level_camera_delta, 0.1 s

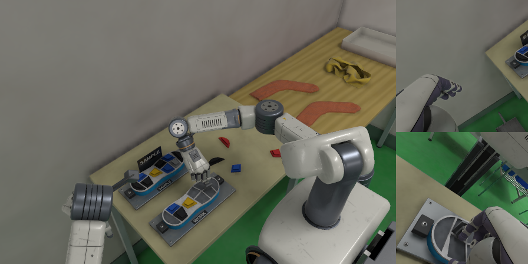R -22 943 751, 0 100 0, 59 0 -80, 19, tips 15 23 125, 15 71 126, 6 43 74, -10 40 66, -22 39 60. L -282 698 433, 0 100 0, 69 0 -72, 96, tips 15 12 123, 21 -106 124, 4 -106 125, -13 -107 122, -28 -104 102. Camera 1010, -2 68 73, 100 4 0

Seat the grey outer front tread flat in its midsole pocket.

R503500495500500500501t500500500i500500500m500500500r500500500l501500499 L500500500
